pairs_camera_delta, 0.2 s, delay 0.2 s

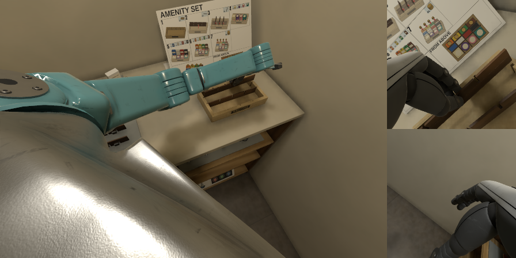R 305 563 519, 0 53 85, 93 -31 19, 96, tips 15 -12 123, 21 106 124, 4 106 125. L 169 -198 702, 0 48 87, 35 82 -46, 0, tips 16 -39 124, 23 -54 125, 7 -53 125. Base. Head 40 58. Camera 1419, 0 -53 -85

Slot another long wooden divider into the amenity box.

R: thumb thumb_x=+0 thumb_y=+0 thumb_z=+0 | L: position x=+0 y=+2 z=+2 rotation rx=+0.8 ry=+0.7 rz=+1.2 thumb thumb_x=+2 thumb_y=-15 thumb_z=-6 index index_x=-1 index_y=+7 index_z=-3 middle middle_x=-1 middle_y=+8 middle_z=-4 | base forward=+0 left=+0 turn_left=+0.0 | head pan=-0.1 tilt=+0.0
